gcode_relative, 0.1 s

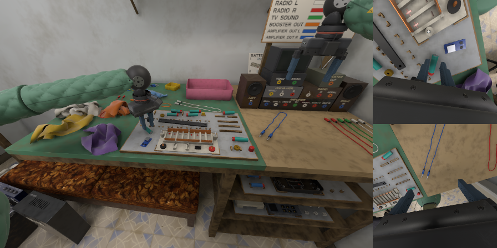R 728 -305 1087, 0 0 -100, 0 -100 0, 110. L 600 290 876, 0 0 -100, -83 56 0, 26. Base. Camera 147 19 1232, 80 17 -57, 21 -98 0

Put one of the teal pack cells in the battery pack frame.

T2 G91 G1 X-0.2 Y-0.1 Z-0.4
M100 (base) -0.1 0.0 0.0
